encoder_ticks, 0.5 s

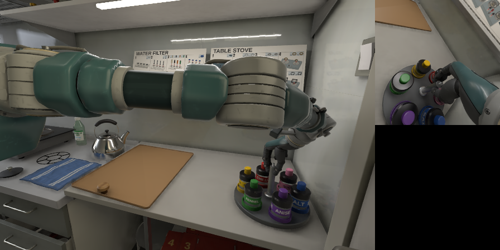R joints 81 83 -101 55 138 -61 -78, 454 -610 988, -1 0 -100, 84 54 0, 11, tips 15 33 124, 23 58 126, 6 60 125, -10 42 56, -22 42 51. Torso joints 786. Base. Camera -174 -502 1303, 92 29 -27, 31 -95 0
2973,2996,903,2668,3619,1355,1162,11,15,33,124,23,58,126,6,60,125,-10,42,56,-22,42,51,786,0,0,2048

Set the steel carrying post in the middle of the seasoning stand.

2958,2989,902,2659,3635,1359,1146,0,16,51,118,22,49,122,6,52,121,-10,43,56,-22,42,50,786,0,0,2048
